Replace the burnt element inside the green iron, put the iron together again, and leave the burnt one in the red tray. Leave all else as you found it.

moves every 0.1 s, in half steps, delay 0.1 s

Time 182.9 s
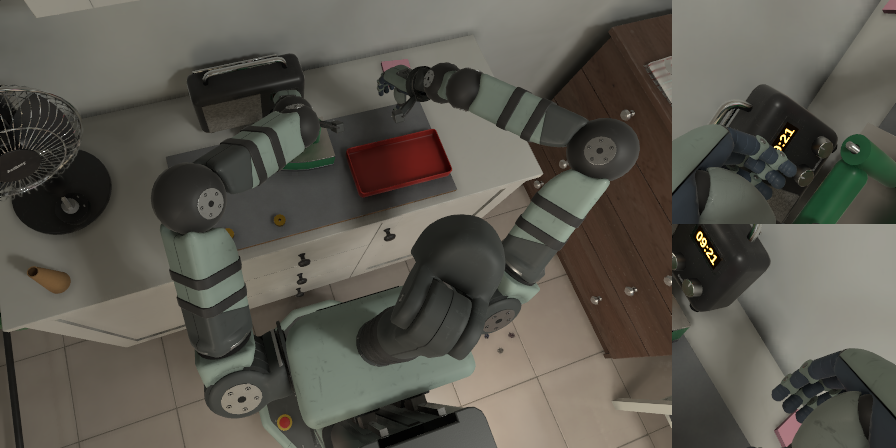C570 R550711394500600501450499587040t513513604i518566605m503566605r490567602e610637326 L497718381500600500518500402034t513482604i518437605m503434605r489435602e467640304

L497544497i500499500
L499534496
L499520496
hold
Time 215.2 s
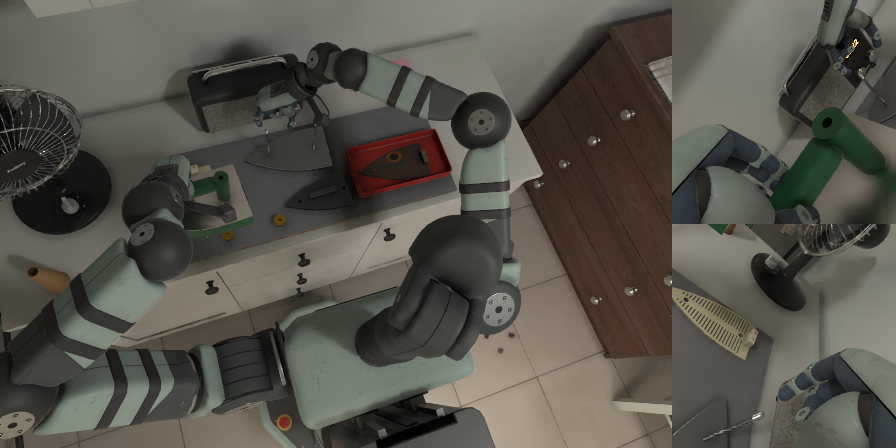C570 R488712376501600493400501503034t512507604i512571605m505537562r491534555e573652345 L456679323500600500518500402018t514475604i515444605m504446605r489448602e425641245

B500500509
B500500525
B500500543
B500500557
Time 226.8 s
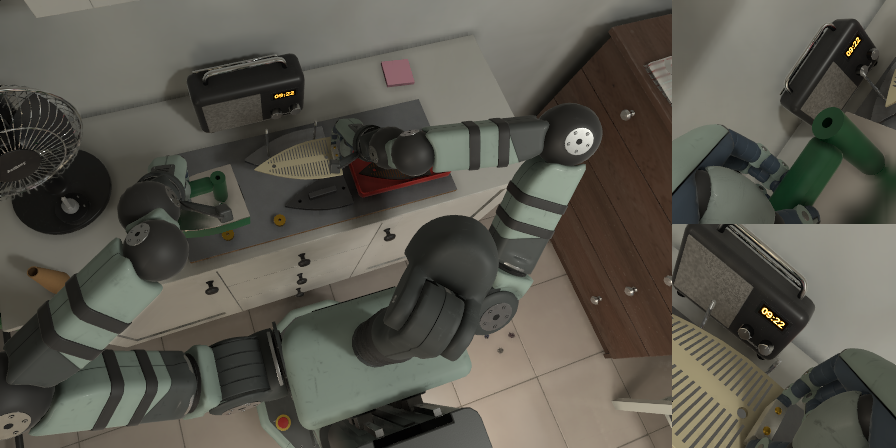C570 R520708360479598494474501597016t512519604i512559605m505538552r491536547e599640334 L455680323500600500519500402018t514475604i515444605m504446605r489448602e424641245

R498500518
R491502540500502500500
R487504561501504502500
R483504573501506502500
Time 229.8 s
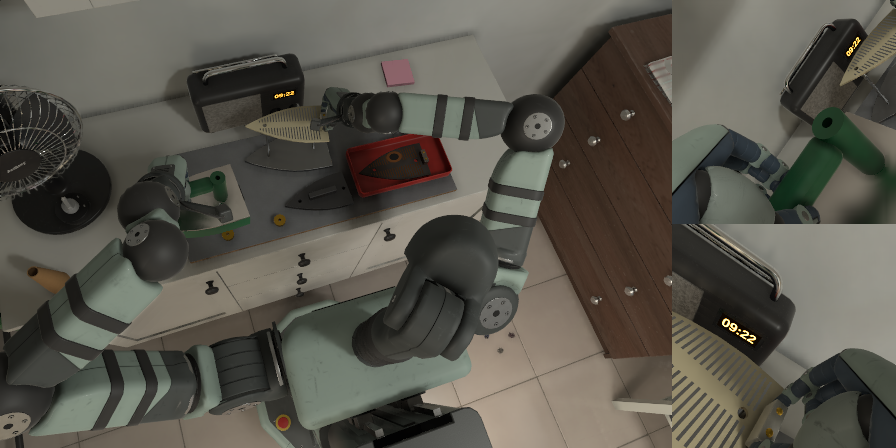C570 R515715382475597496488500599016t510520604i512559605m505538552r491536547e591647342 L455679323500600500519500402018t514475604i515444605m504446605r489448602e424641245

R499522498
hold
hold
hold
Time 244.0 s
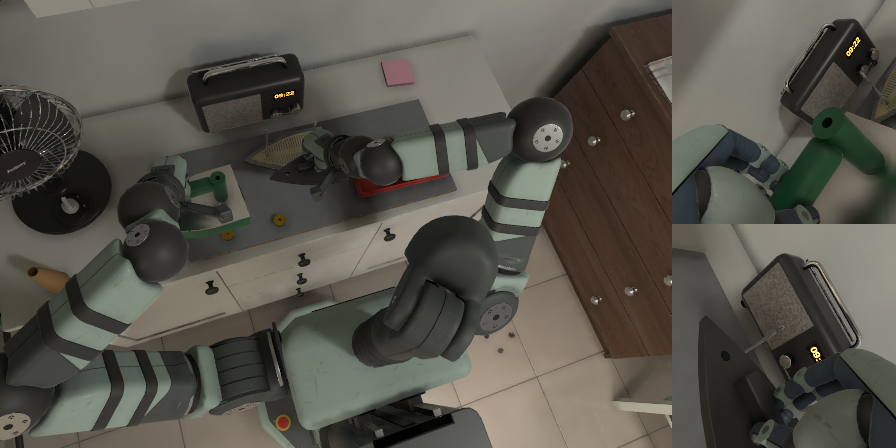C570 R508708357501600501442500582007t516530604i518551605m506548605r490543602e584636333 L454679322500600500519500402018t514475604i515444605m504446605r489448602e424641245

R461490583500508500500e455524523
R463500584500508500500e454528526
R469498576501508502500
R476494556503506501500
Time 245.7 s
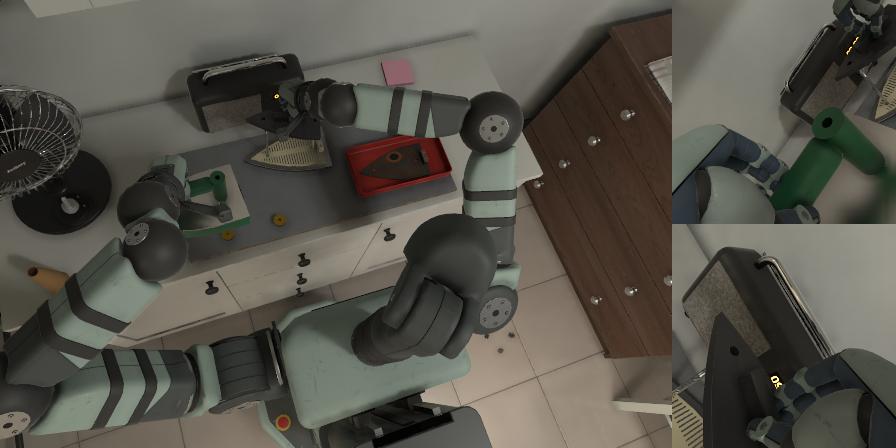C570 R497709380501600501449500586005t519530604i517552606m502545604r490539600e572642338 L454680323500600500519500402018t514475604i515444605m504446605r489448602e424641245

hold
R503496497502494499500t502539473
R504500499502486499500
R504502500504478499500t501538474
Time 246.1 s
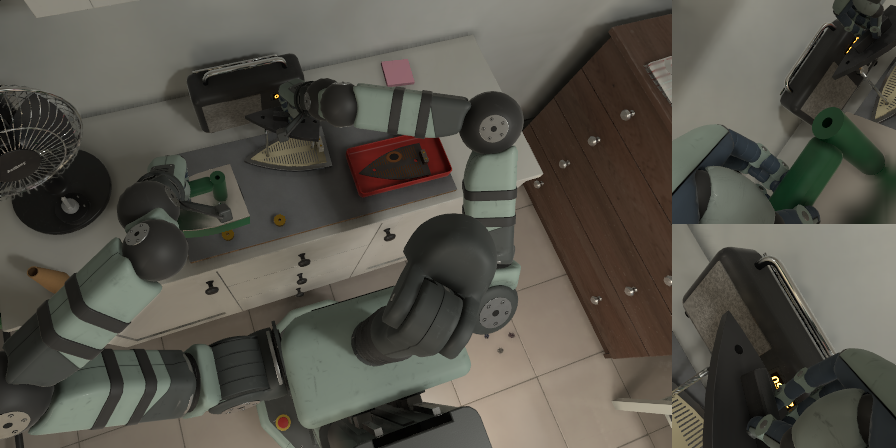C570 R497709380502600501446500584004t521531603i517552606m501543604r490539600e573642338 L454680323500600500519500402018t514475604i515444605m504446605r489448602e424641245

R504504500504472499500t499538474
R504502499504476499500t497537475m503491495
R504500499502484499500t496537475
R503496497503490501500
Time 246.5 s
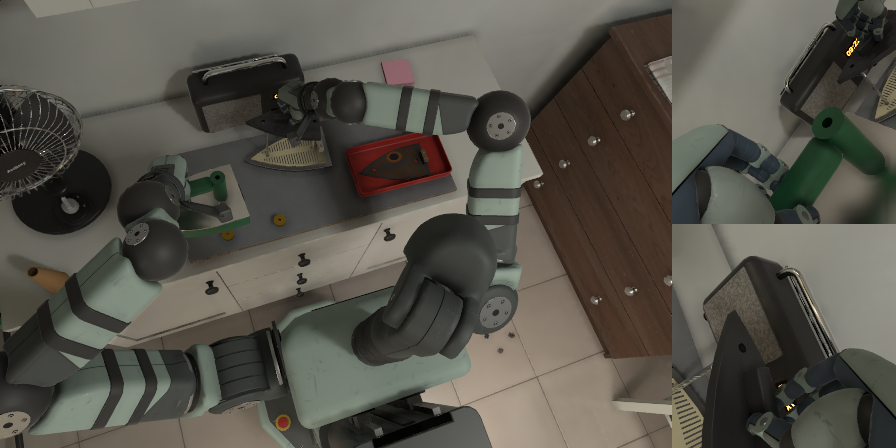C570 R498711381503600504433499574003t522532603i517552606m503543604r490538600e576643340 L454680323500600500519500402018t514475604i515444605m504446605r489448602e424641245

R503494497t499537475
Rt498537475m499489493
Rt496537475
R501492497500500500500t493536476
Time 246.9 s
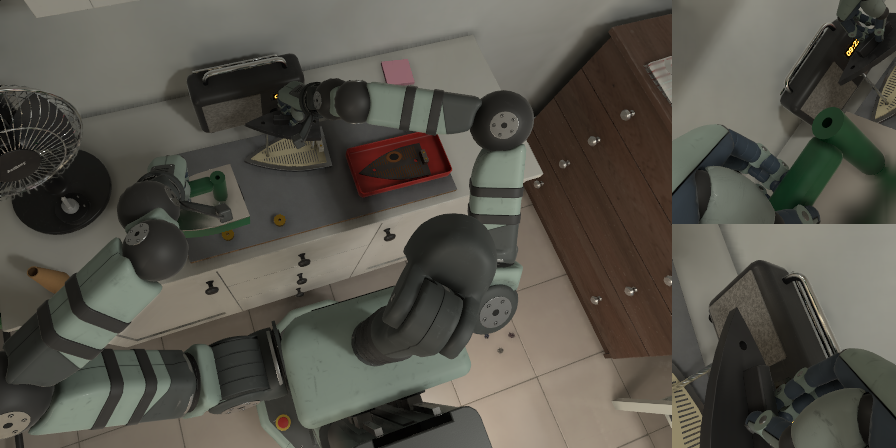C570 R498711381502600505431498572003t525533602i517552606m506544604r490538600e577644340 L454680323500600500519500402018t514475604i515444605m504446605r489448602e424641245

R503492497503496497500t490536476i499472485
R503492497509492495500m497489493
R503492497511490494500
R503492497511490496500
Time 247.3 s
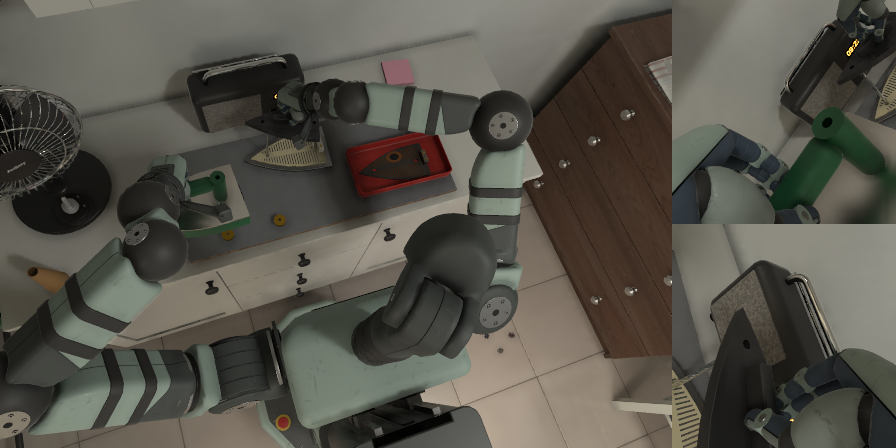C570 R498711381505599509428497569003t525533602i518552606m507544604r490538600e576643339 L454680323500600500519500402018t514475604i515444605m504446605r489448602e424641245

Rt493536477
Rt491536476
R504492499t490536476
Rt489536476
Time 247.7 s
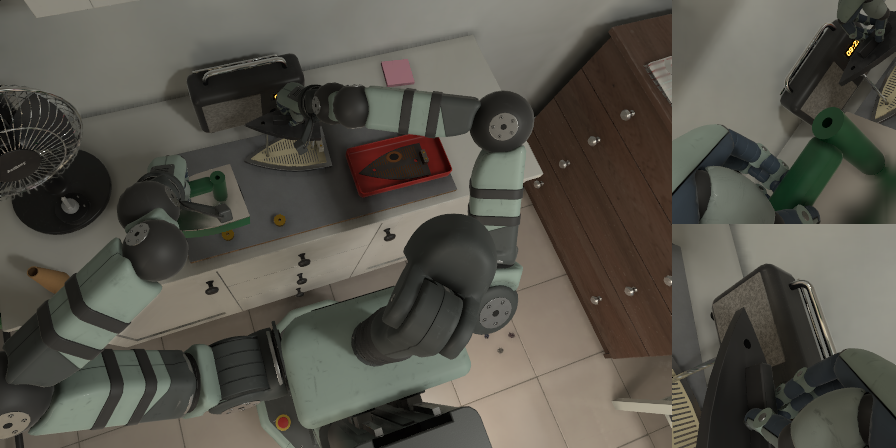C570 R498711381506599513425496566003t525533602i517552606m507544604r490538600e576642339 L454680323500600500519500402018t514475604i515444605m504446605r489448602e424641245

R503492497500500500500
R503492497502496499500
R503492497504492499500
R503492497506490498500
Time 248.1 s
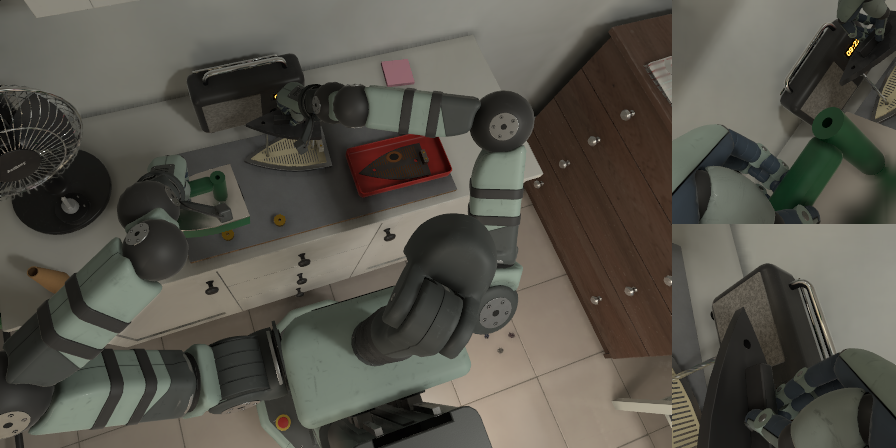C570 R498711381506599514424496565003t524533603i517552606m507544605r490538600e577642339 L454680323500600500519500402018t514475604i515444605m504446605r489448602e424641245

R505492496506488498500
R505492496504490500500
R504492499504492500500
hold
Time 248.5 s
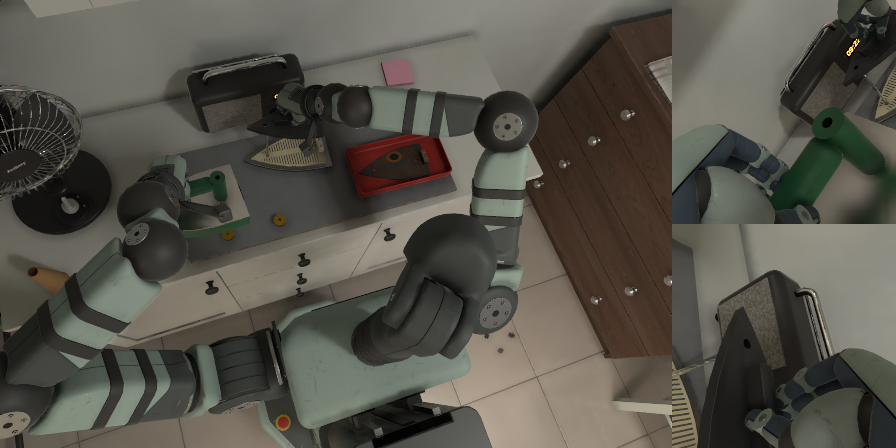C570 R498711381506598518420494559003t524533603i517552606m507544605r490538600e578642339 L454680323500600500519500402018t514475604i515444605m504446605r489448602e424641245

R503494497500498500500
hold
hold
hold
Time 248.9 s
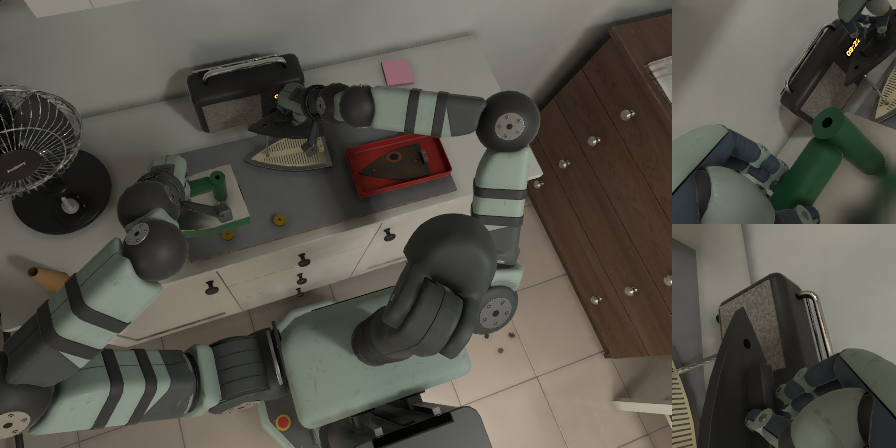C570 R498711381506598519418494558003t524533603i517552606m507544605r490538600e579642339 L454680323500600500519500402018t514475604i515444605m504446605r489448602e424641245

R502496495501500502500
R502502495501498504500
R504506494
R505506496
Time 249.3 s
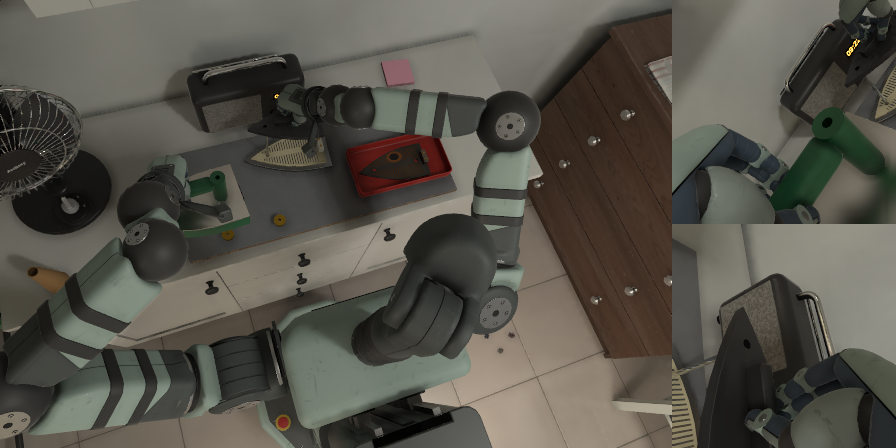C570 R498712381505598519418493557003t524533603i517552606m507544605r490538600e580643340 L454680323500600500519500402018t514475604i515444605m504446605r489448602e424641245

R503504497
R501504497
R501506497
R503506497
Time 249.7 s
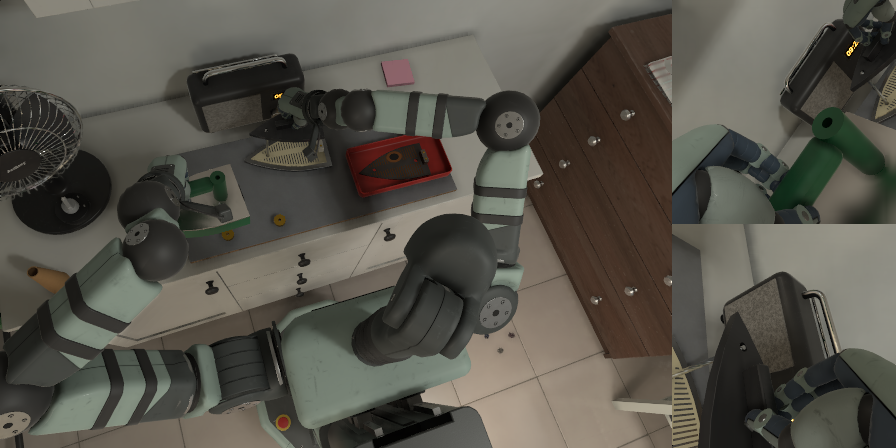C570 R498714380505598519418493557003t524533603i517552606m507544604r490538600e579644340 L454680323500600500519500402018t514475604i515444605m504446605r489448602e424641245

R506506498
R506504498
R504492499
R501484497501500502500
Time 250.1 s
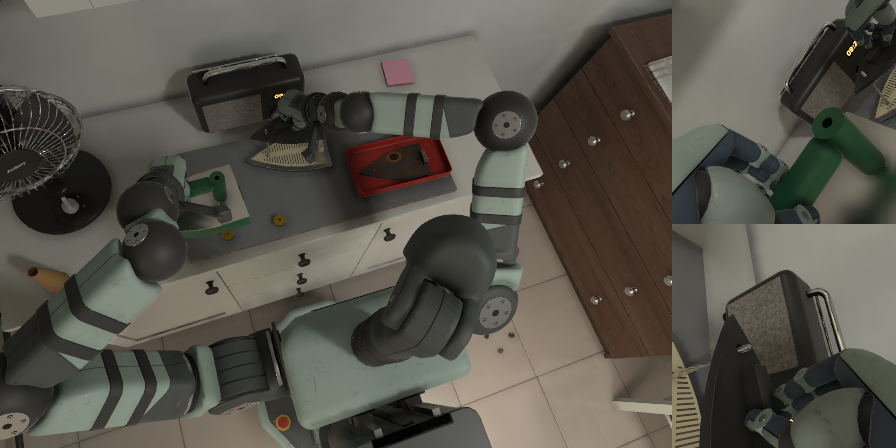C570 R499716380505598519418493557003t524533603i517552606m507545605r490538600e579644341 L454680323500600500519500402018t514475604i515444605m504446605r489448602e424641245

hold
R502492495
hold
hold
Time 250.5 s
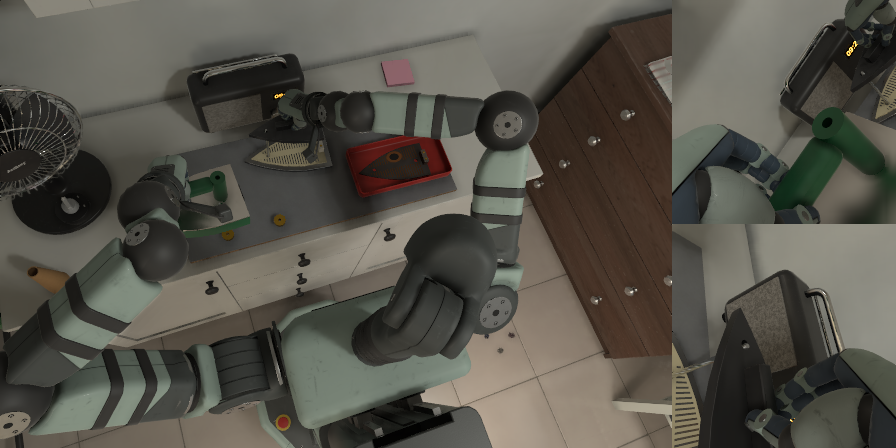C570 R498715380505598520418493557003t524533603i517552606m507545605r490538600e579644340 L454680323500600500519500402018t514475604i515444605m504446605r489448602e424641245

R501508497498502501500
R500524496497504503500
R500540496
R501546497
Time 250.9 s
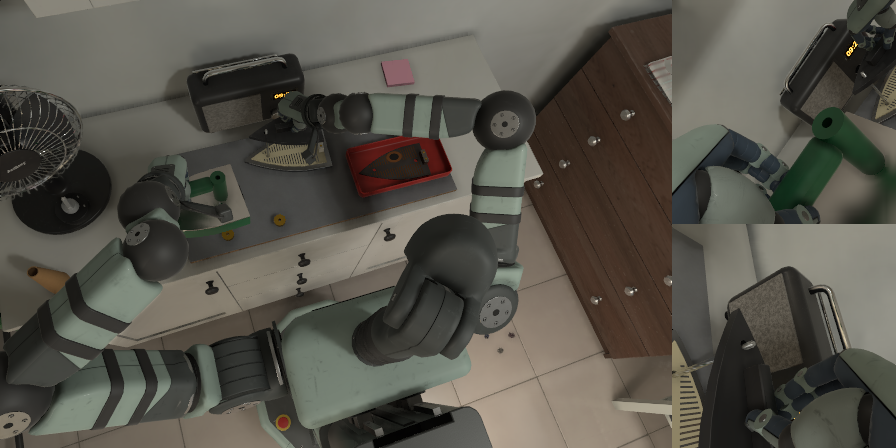C570 R498719380504598518419493559003t524533603i517552606m507545604r490538600e578646342 L454680323500600500519500402018t514475604i515444605m504446605r489448602e424641245

R501548497
R503548497
R503546497
R503544497
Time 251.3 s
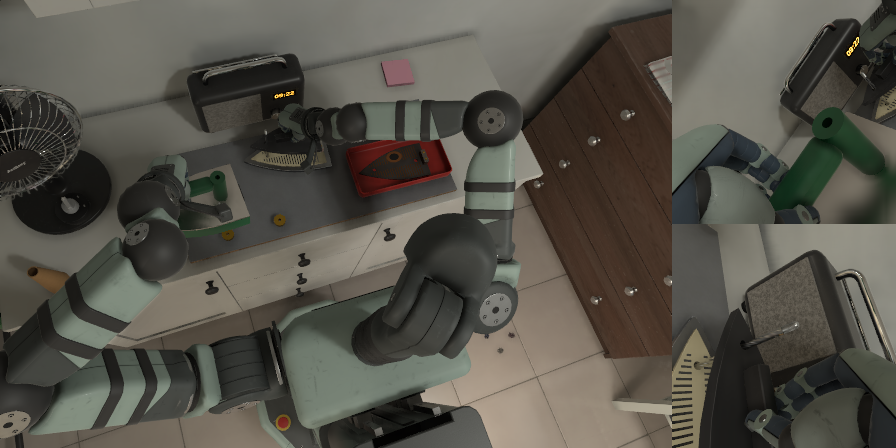C570 R498731380504598518419493559003t524533603i517552606m507545605r490538600e576652346 L454680323500600500519500402018t514475604i515444605m504446605r489448602e424641245

R501536497
R503530497
R503522497
R503514497e497520510
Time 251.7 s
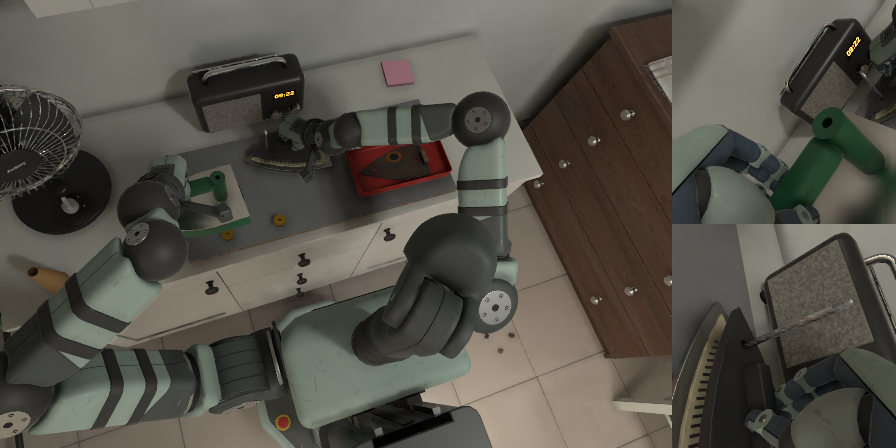C570 R498740380504598518419493559003t524533603i517552606m507545605r490538600e574656348 L454680323500600500519500402018t514475604i515444605m504446605r489448602e424641245

hold
R502496499
hold
hold
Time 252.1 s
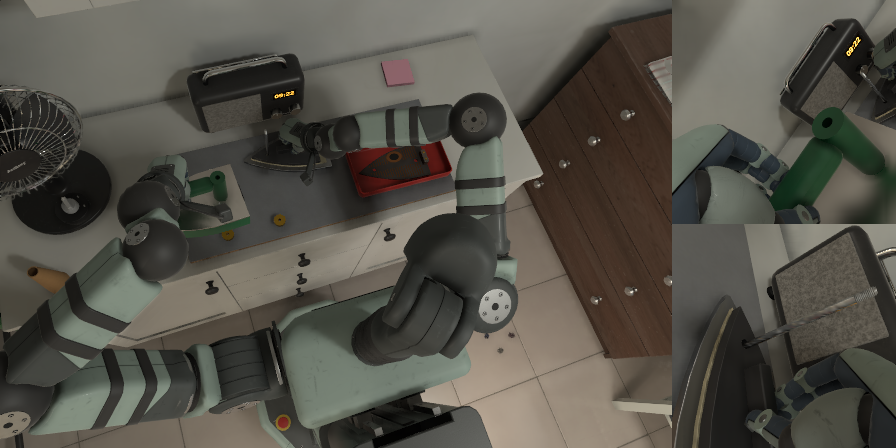C570 R498742381504598518419492559003t524533603i517552606m507545605r490538600e575658349 L454680323500600500519500402018t514475604i515444605m504446605r489448602e424641245

R503498497t496530483i499478490m498491495
Rt498510496i500492497m499497498
Rt499500500i499500500m500501500
Rt499499500i499500500r500501500
Ri499500500m501501500r500502500
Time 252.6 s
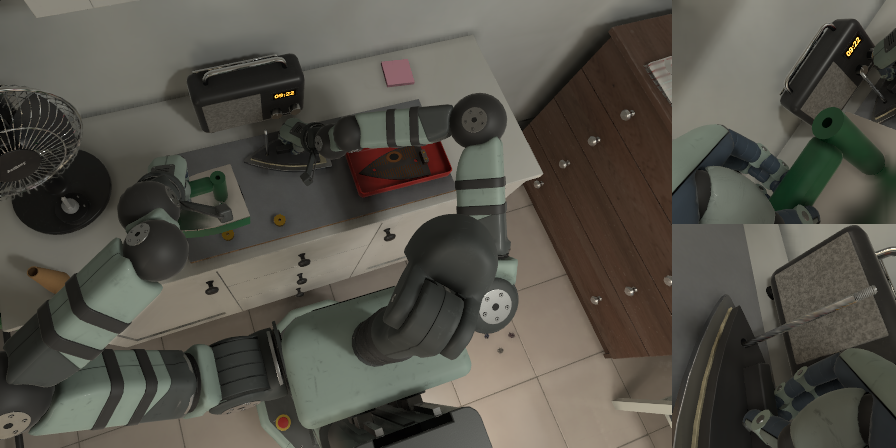C570 R498742381504598518419492559007t525531603i518554606m506546605r490538600e575658349 L454680323500600500519500402018t514475604i515444605m504446605r489448602e424641245

Rt499500500i500500499m501501500
Rt498498500i499502500m501503500r500504500
R503496497t495492501i499506499m501509500r500510501
R501486497498506501500t490487501i499509499m499515500r499516502
R502470499496512501500t490486501i500509499m497517500r499518502
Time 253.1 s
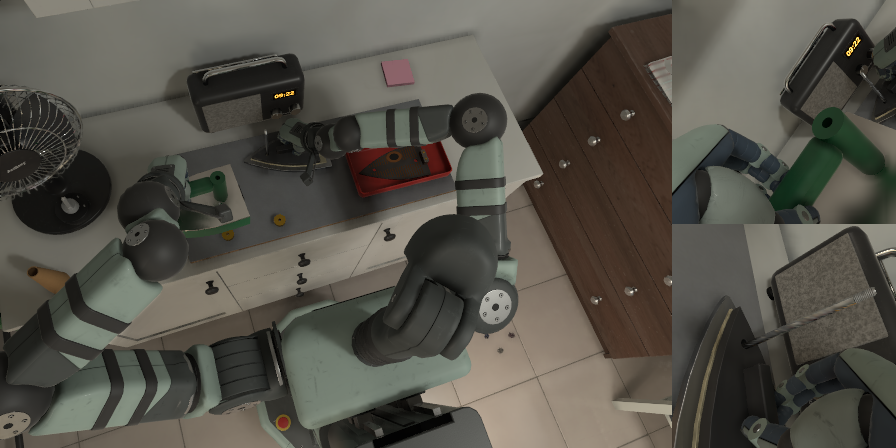C570 R498741380504598517420493560021t521524604i517561605m507554605r490549601e574657348 L454680323500600500519500402018t514475604i515444605m504446605r489448602e424641245

R503450501493518503500t493489501i500507500m498513501
R502434499489524504500i500503500m499506500r500511501
R502424499488528507500t498497500m499501500
R502422499489530506500i500499500
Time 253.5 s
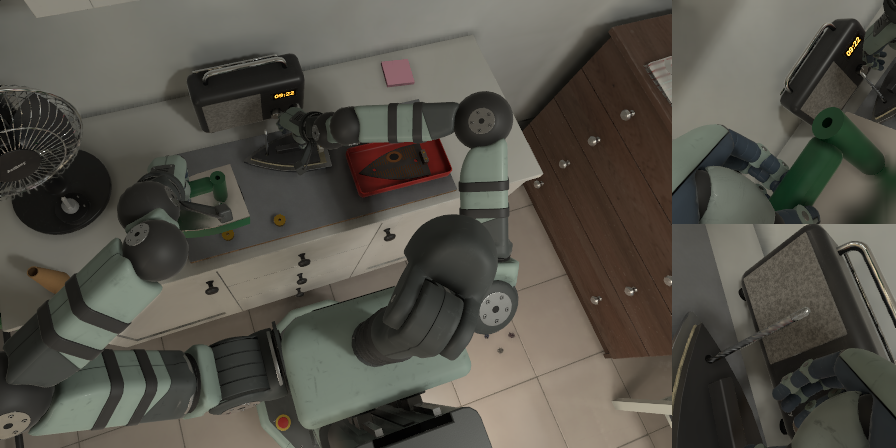C570 R498728380503599510431495573040t514513605i517567605m505566605r490564602e574650345 L454680323500600500519500402018t514475604i515444605m504446605r489448602e424641245

R503424501489530504500m499500500r500502500
R502432499489526504500
R502446499491520505500
R504464499494514502500
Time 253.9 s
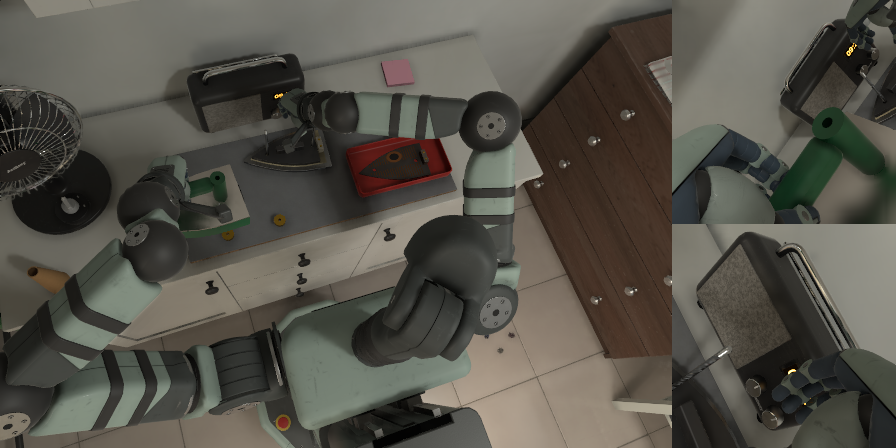C570 R498715380501600501446499584040t513513604i517566605m504566605r490566602e573644340 L454680323500600500519500402018t514475604i515444605m504446605r489448602e424641245

R504482499
R501494497500502500500
R502498499
R504498499
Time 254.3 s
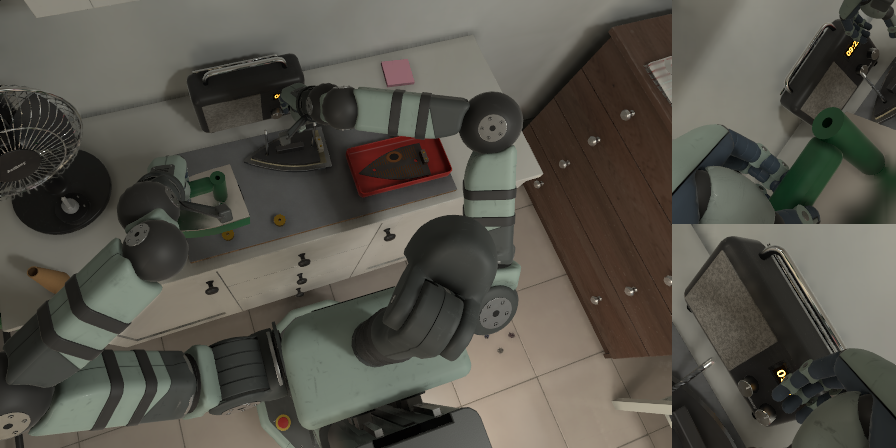C570 R498712380501600500449500586040t513513604i517566605m504566605r490566602e572643339 L454680323500600500519500402018t514475604i515444605m504446605r489448602e424641245

hold
hold
R520498503
R542498510e540506509 L504498500
R568496517e564506510 L516500515
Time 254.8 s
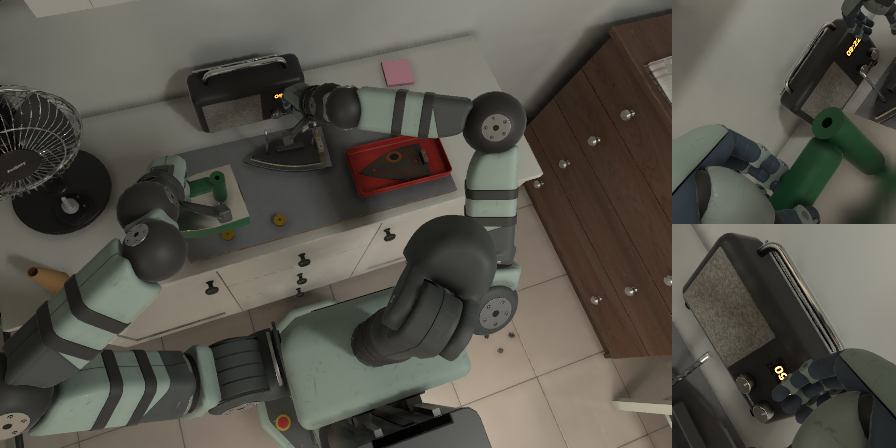C570 R502712381501600501449500586040t513513604i517566605m504566605r490566602e576643339 L454680323501600500519500402018t514475604i515444605m504446605r489448602e424641245

R589494522e581506504 L530502534500502500500
R601494524 L545506556501504497500
R604496525 L557510571501506497500
R603494523 L562512579503506497500
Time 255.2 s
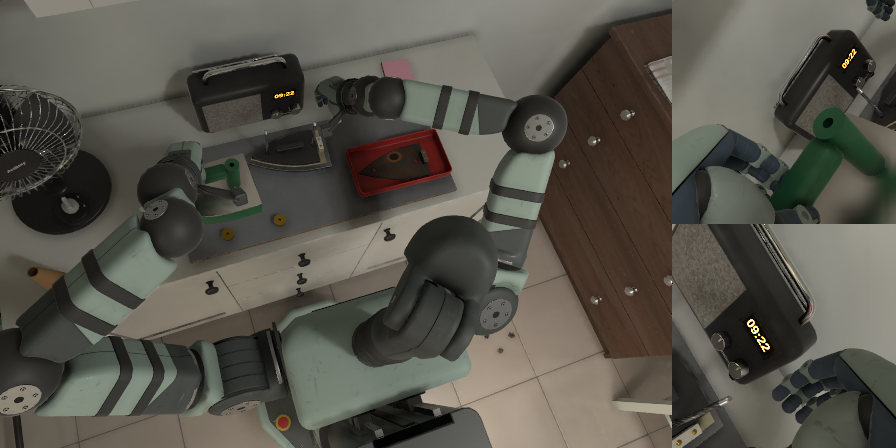C570 R522711387500600501449499586040t513513604i517566605m504566605r490566602e595644339 L463681334501600500516500401018t514475604i515444605m504446605r489448602e429636255

R603494523 L563512583503506497500
R598494523 L563512583503506497500
R591494521 L563512583503506497500
R570494514e551522489 L563512583503506497500e548498587
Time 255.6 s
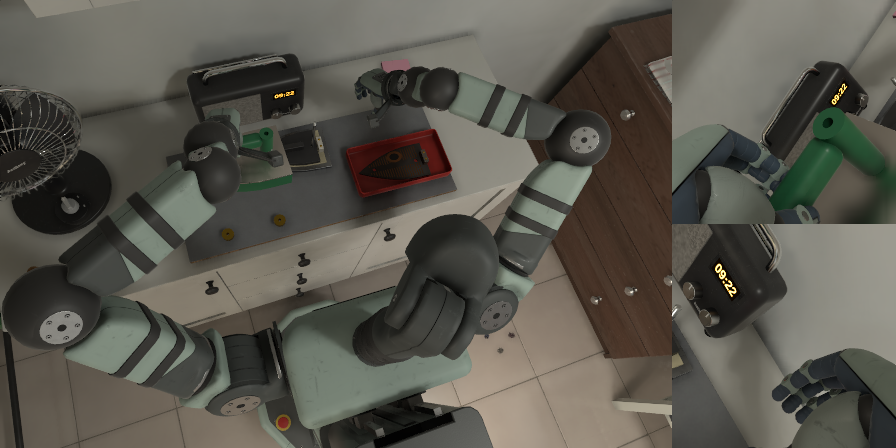C570 R543710392500600501449499586040t513513604i517566605m504566605r490566602e612648335 L476685352504600501512501401018t514475604i515444605m504446605r489448602e439631272

R546496508 L563512583502506495500
R523498504 L562514584500506496500
L559514582503506497500
L554516574503506497500
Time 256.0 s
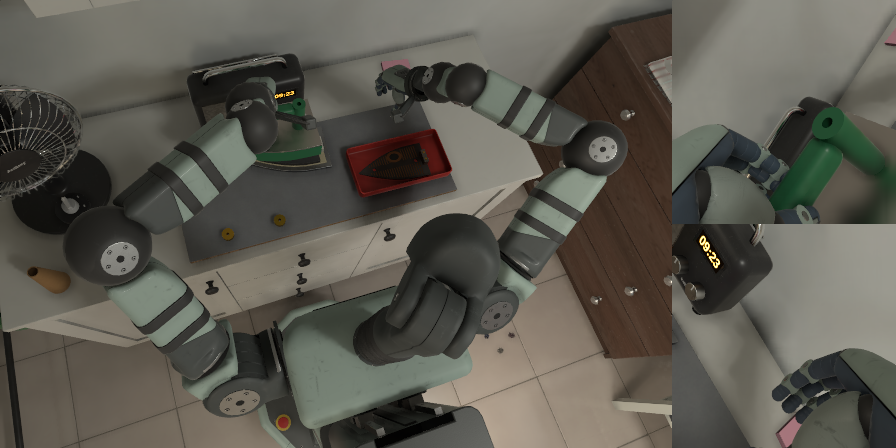C570 R549710394500600501449499586040t513513604i517566605m504566605r490566602e617650333 L490688371506600501508501400018t514475604i515444605m504446605r489448602e451633289

L544522560
L526538535502502499500
L509550512
L499550496
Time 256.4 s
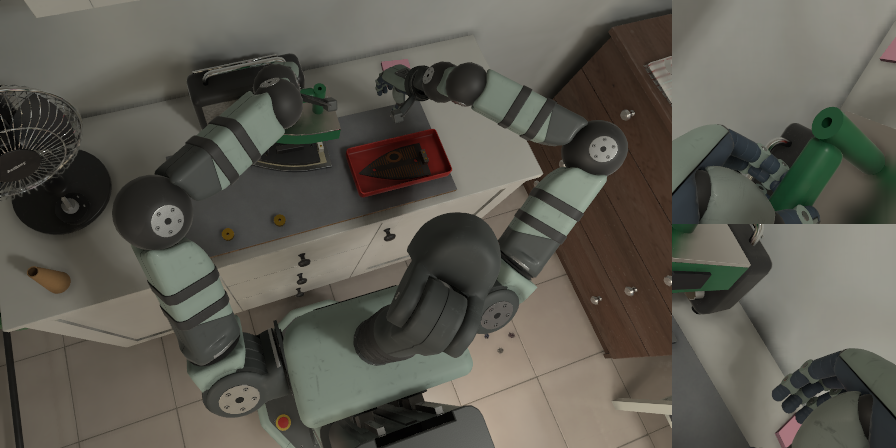C570 R549710394500600501449500586040t513513604i517566605m504566605r490566602e617650333 L496696380506600502505502400018t514475604i515444605m504446605r489448602e457637297

R497498497500498500500 L496538495
R499498496 L499522496
hold
hold
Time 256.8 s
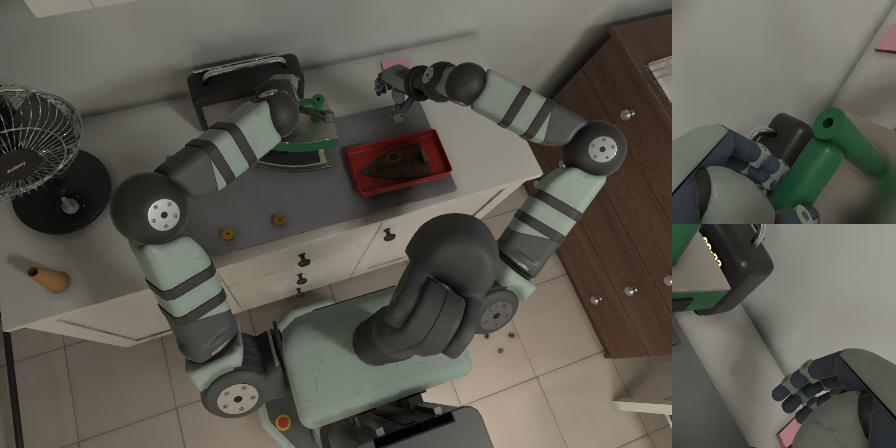C570 R549710393500600501448500586040t513513604i517566605m504566605r490566602e617650333 L496702380507600502505502400018t514475604i515444605m504446605r489448602e456639299

hold
hold
hold
R497498497 L496496495
R495498498 L494496496
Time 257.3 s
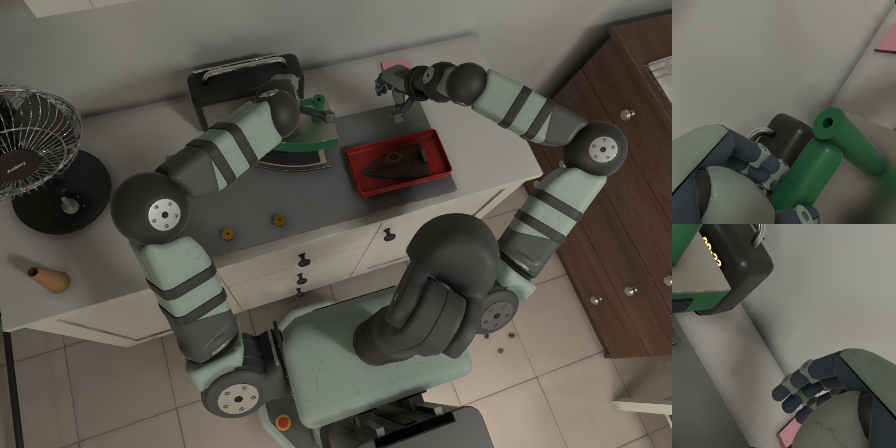C570 R549710393500600501448500586040t513513604i517566605m504566605r490566602e617650333 L496702380507600502505502400018t514475604i515444605m504446605r489448602e455638299

L494496496
hold
hold
hold
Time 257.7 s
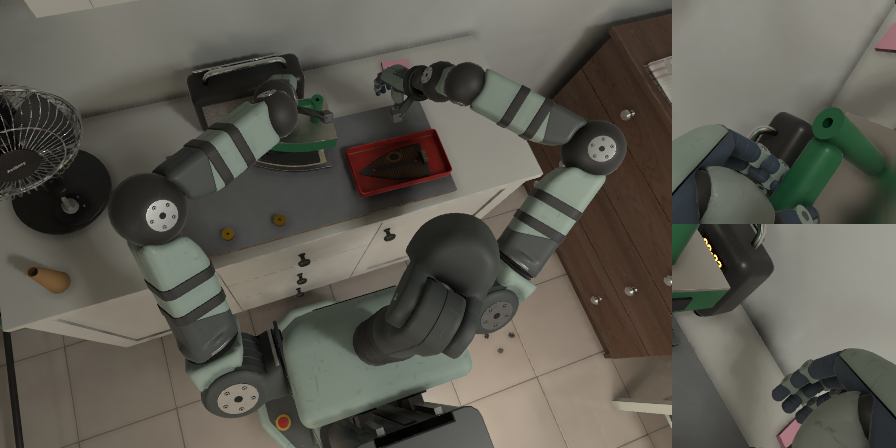C570 R548710393500600501448500586040t513513604i517566605m504566605r490566602e616650334 L495702380507600502505502400018t514475604i515444605m504446605r489448602e455638299

L499504498501500497500
L499512498500498496500
L499518498501498497500
L499520496
L499520496
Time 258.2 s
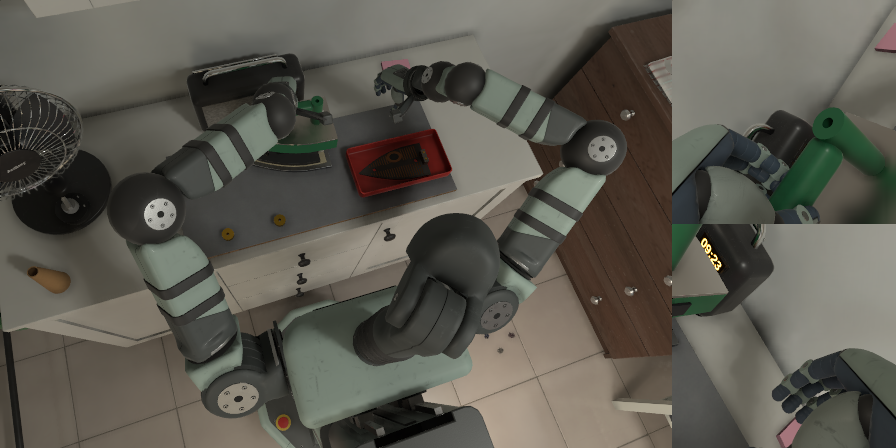C570 R548710393500600501448500586040t513513604i517566605m504566605r490566602e616650334 L496705380508600503506502400018t514475604i515444605m504446605r489448602e454640300

L499516496
L499508498
L499502498
hold
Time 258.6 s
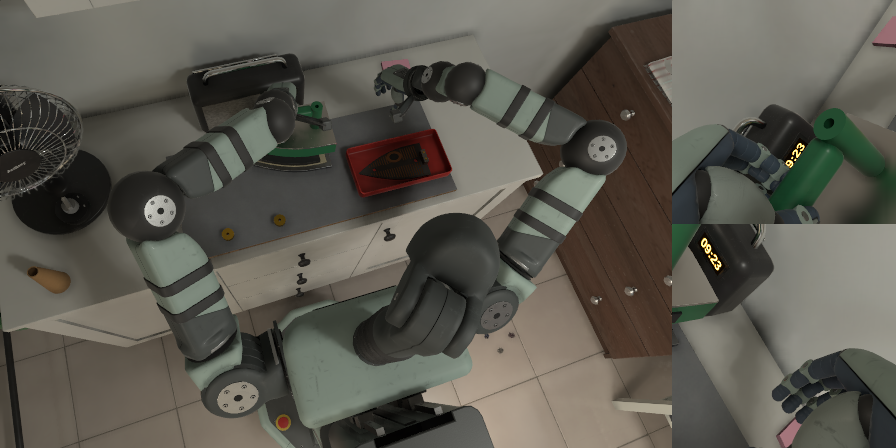C570 R548710393500600501448500586040t513513604i517566605m504566605r490566602e616650334 L496708380508600503506502400018t514475604i515444605m504446605r489448602e454641300

hold
L499516496e493516511
L499536496
L499550498497500499500
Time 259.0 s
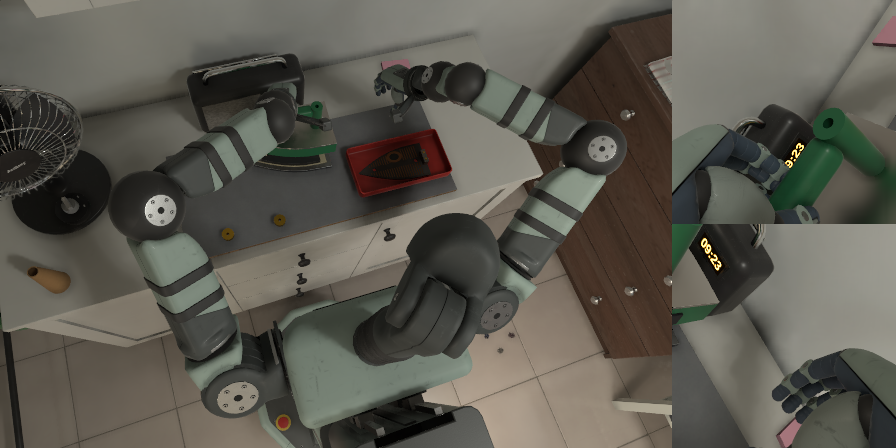C570 R548710393500600501448500586040t513513604i517566605m504566605r490566602e616650334 L496711380508600503506502400018t514475604i515444605m504445605r489448602e453643302

L500554500
L499550498
L499542496
L499528496
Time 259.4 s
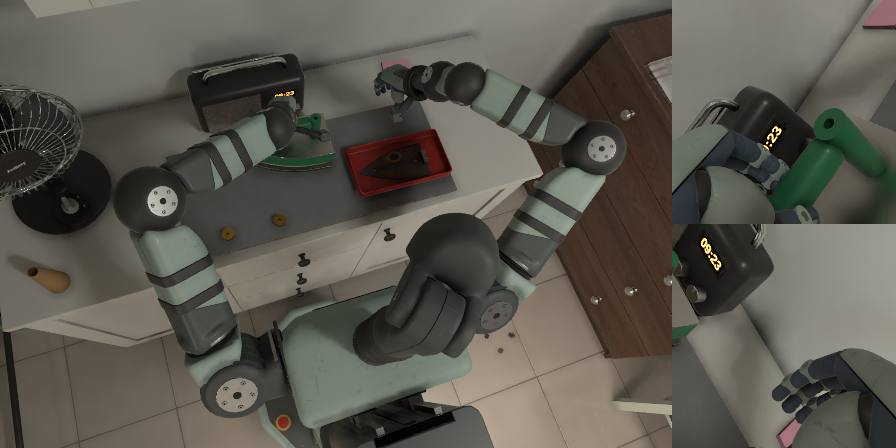C570 R548710394500600501448500586040t513513604i517566605m504566605r490566602e616650334 L496722380508600502506501400018t514475604i515444605m504445605r489448602e452648306

L499520496
L499510496
hold
hold
